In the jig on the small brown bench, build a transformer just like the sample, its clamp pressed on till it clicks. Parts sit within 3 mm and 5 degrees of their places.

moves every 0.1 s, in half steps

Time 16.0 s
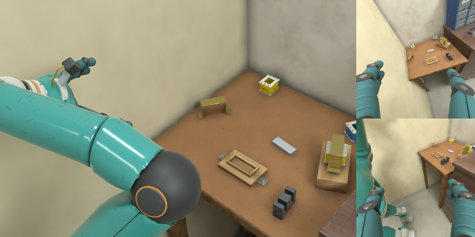C541 R530683326455545577589518542126t500425646i512574647m488574647e553675208 L451637426557552563551538423126t500575645i512426647m488426647e482621357

hold
B500502496
B502506487
B504513474
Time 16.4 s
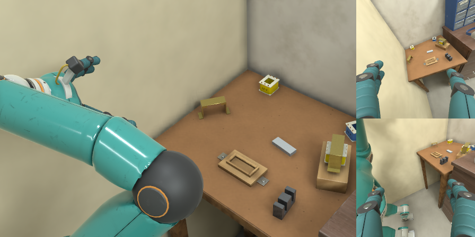C541 R531683324457545579590517539126t500425646i512574647m488574647e551675207 L454636427559552562549538421126t500575645i512426647m488426647e483621357

B506519461
B507525449
B509529440
B510531434
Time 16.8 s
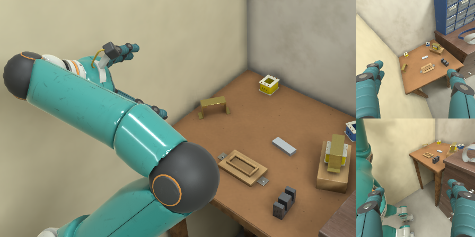C541 R531682321470545584595517524126t500425646i512574647m488574647e534675202 L471637435568552552535538415126t500575645i512426647m488426647e488621360

B511533430
B511534428
B511533430
B510531434
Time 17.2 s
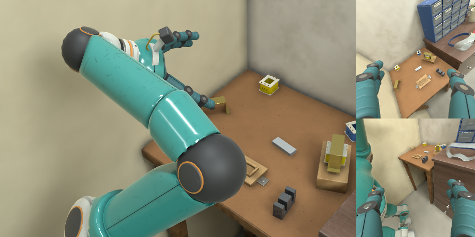C541 R531682317487545589598517506126t500425646i512574647m488574647e509675199 L494637440576552538519538409126t500575645i512426647m488426647e498621363

B509528441
B507524449
B506519459
B504514472
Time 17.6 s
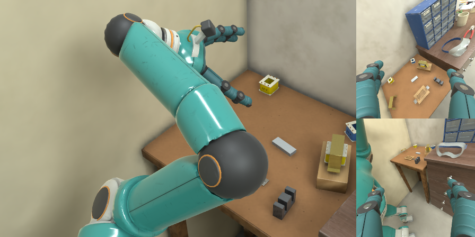C541 R530683313502545589598517489126t500425646i512574647m488574647e489675200 L515637440582553524503538408126t500575645i512426647m488426647e505621364

B502507485
hold
hold
hold
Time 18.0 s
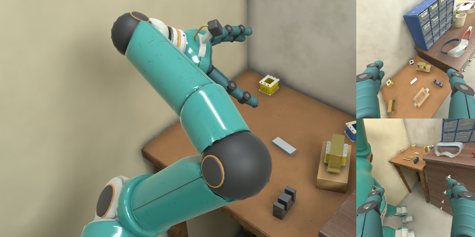C541 R530683312504545589598518487126t500425646i512574647m488574647e486675201 L516637440582552523501538408126t500575645i512426647m488426647e506621364

hold
hold
L503510499499504502500t500492500i500509500m500509500
L508524497499506506500t500488500i500512500m500512500
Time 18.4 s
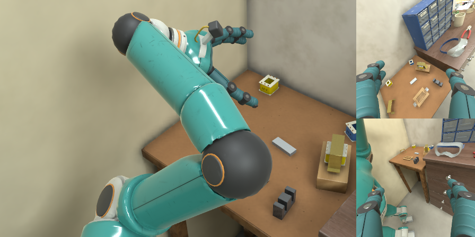C541 R530683312503545589598518487126t500425646i512574647m488574647e486675201 L517638440582553521499538407122t500570646i512432647m488432647e506621364

L516546494498512514500t500489500i500511500m500511500
L523568493497518521500t500491500i500511500m500511500
L528582493495522524500t500493500i500511500m500511500
L529590489496524527500t500494500i500511500m500511500
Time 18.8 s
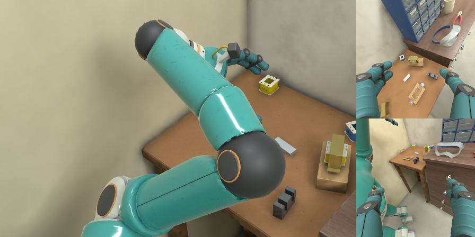C541 R530683312503545589598518487126t500425646i512574647m488574647e486675201 L522654438574566509481534408096t500558646i512446647m488446647e511624367

L532592488496522527500t500494500i500504500m500504500
L532594488495522529500t500494500i500504500m500504500
L531596490495522529500t500499500i500501500m500501500
L531596490494520528500t500495501i500509500m500509500e526534501
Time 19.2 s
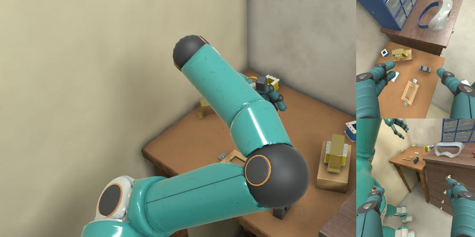C541 R530683312504545589598518487126t500425646i512574647m488574647e486675201 L528675435559581495460524412087t500554646i512450647m488450647e520634369

L532596488494520528500t500499500i500502500m500502500e516526494
L532596488495518529500t500495500i500503500m500503500e525540494
L531598490497516530500t500482498i500511499m500511499
L531598490495516529500t500499499i500498500m500498500e529552498
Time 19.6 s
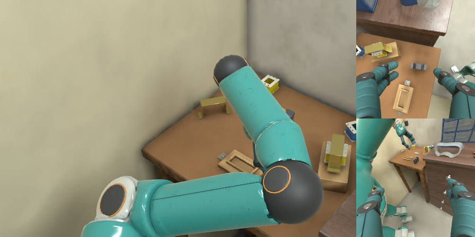C541 R530683312504545589598517487126t500425646i512574647m488574647e486675201 L535697433538591485444510418066t500542646i512459647m488459647e526643369

L527590490495514524500e516532499
L522578491498510519500t500508500e515536501
L514558493499506513500e514532498
L508536497499504506500e510522498
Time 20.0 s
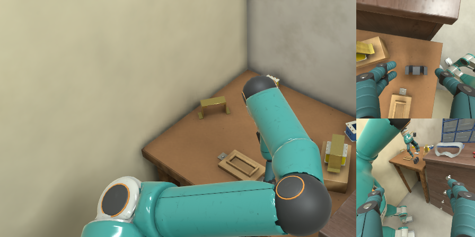C541 R530682312504545589598517487126t500425646i512574647m488574647e486675201 L538711431525595481438501422080t500549646i512452647m488452647e529651368

L503516499
hold
L500500500500500500500
L500500500
hold
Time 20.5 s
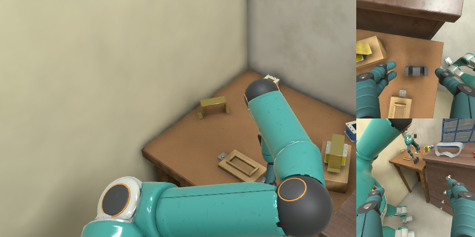C541 R530683312503545589598518487126t500425646i512574647m488574647e486675201 L539713431524595481437500422080t500549646i512452647m488452647e530652369

L495508502500498500500
L490518502
L488534503500496500500
L489544506500496500500
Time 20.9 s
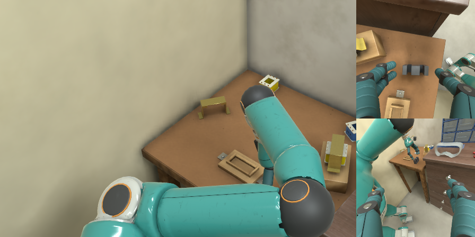C541 R530683312503545589598517487126t500425646i512574647m488574647e486675201 L536719432524595481439500421080t500549646i512452647m488452647e531654369

L491544505
L497538501
L500530500
L500520500
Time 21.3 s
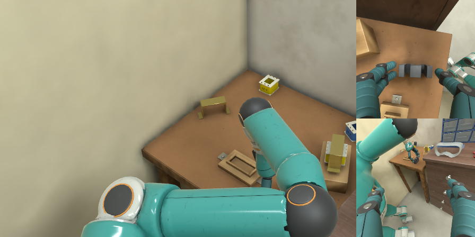C541 R530683312503545589598518487126t500425646i512574647m488574647e486675201 L536726432524595481439500421080t500549646i512452647m488452647e533659370

L500510500
hold
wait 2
Lt500494500i500504500m500504500
hold
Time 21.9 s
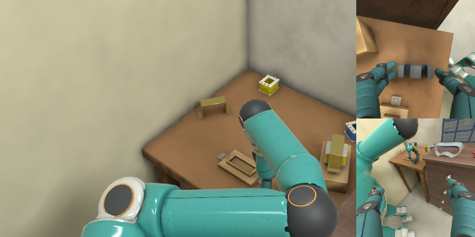C541 R530683312503545589598518487126t500425646i512574647m488574647e486675201 L536727432524595481439500421079t500548646i512453647m488453647e533660371

Li500504500m500504500
Li500504500m500504500
Lt500496500i500505500m500505500
Lt500496500
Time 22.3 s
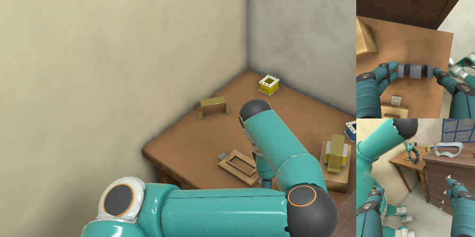C541 R530683312503545589598518487126t500425646i512574647m488574647e486675201 L536727432524595481439500421068t500543646i512458647m488458647e533660370

Lt500496500i500505500m500505500
Lt500495500i500505500m500505500
Lt500499500i500501500m500501500
Lt500485497i500510498m500510498
Lt500471493i500521496m500521496
Lt500462487i500529493m500529493
L500492500
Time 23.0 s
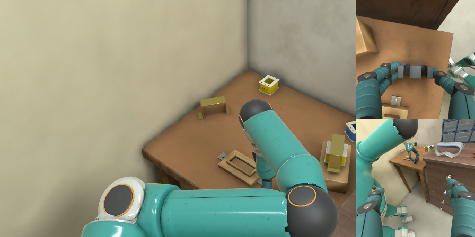C541 R530683312503545589598518487126t500425646i512574647m488574647e486675201 L536727432524595481439500421060t500538645i512461647m488461647e533660370

L500482500t500462487i500531492m500531492
L500472500
L498468499
L500474500
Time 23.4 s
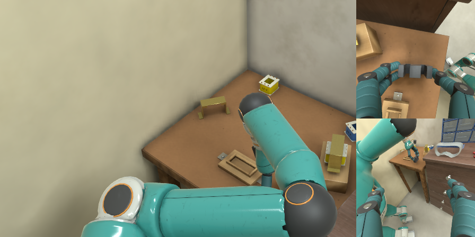C541 R530683312503545589598518487126t500425646i512574647m488574647e486675201 L536722432524595481439500421059t500538645i512461646m488461646e532657370

L499486502
hold
L500498500
hold
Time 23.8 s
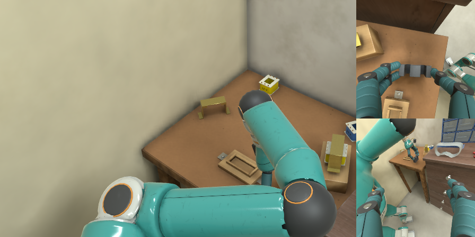C541 R530683312503545589598518487126t500425646i512574647m488574647e486675201 L536721432524595481439500421059t500538645i512461646m488461647e532657370

L499492502500498500500
L496484505500494500500
L491476509500486500500
L488474516500476500500
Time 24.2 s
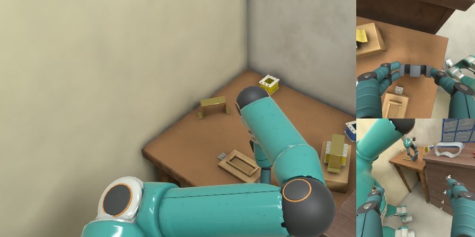C541 R530683312503545589598518487126t500425646i512574647m488574647e486675201 L535718434526595483446500416059t500538645i512461646m488461647e532655370

L483476523500470500500e497482512
L480480528500466500500e500488513
L480484528500464500500e500490513
L480488528500462500500
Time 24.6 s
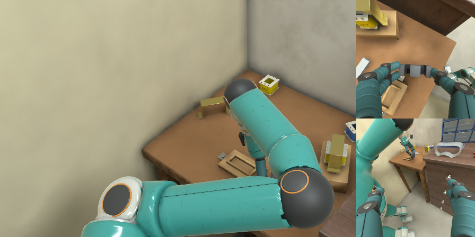C541 R530683312503545589598518487126t500425646i512574647m488574647e486675201 L531714439529595489466500406059t500538645i512461646m488461647e532653373

L478490527500462500500
L477492529502462501500
L479494530502462501500
L480494528500464500500
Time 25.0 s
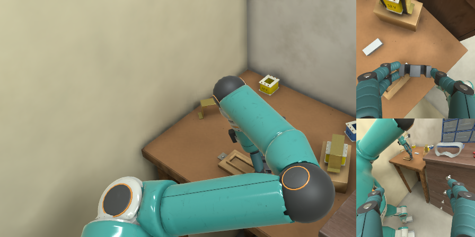C541 R530683312503545589598518487126t500425646i512574647m488574647e486675201 L527713446531595499494501400059t500538645i512461646m488461647e533653376

L480496528500464500500
L480496528500462500500
L480498528500462500500
L480498528500464500500
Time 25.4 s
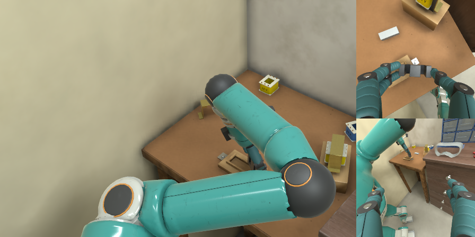C541 R530683312503545589598518487126t500425646i512574647m488574647e486675201 L522713453530595508526500403059t500538645i512461646m488461647e534654379

L480500528500464500500
L478500527500462500500
L478502527500462500500
L480504528502462501500e505512513
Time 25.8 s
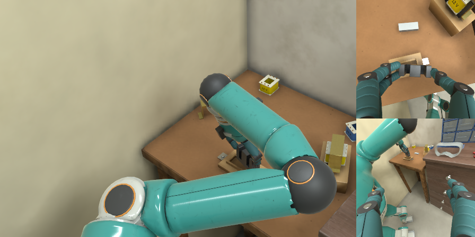C541 R530683312503545589598518487126t500425646i512574647m488574647e486675201 L518713458527595515549500413059t500538645i512461646m488461647e535657383

L483508527502464501500e505514513
L484510524500466500500e506514511
L484512519500474500500
L490512513500484500500
